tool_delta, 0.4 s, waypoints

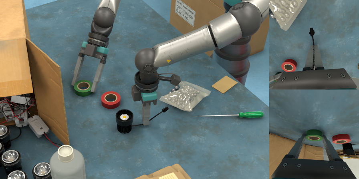R -149 982 1092, -28 75 -60, 91 0 -42, 60. L 50 977 936, 1 100 0, 22 0 -98, 2. Camera 1000, 1 67 74, 100 -2 0

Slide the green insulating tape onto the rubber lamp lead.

R480500478500500500490 L500501500500500500498
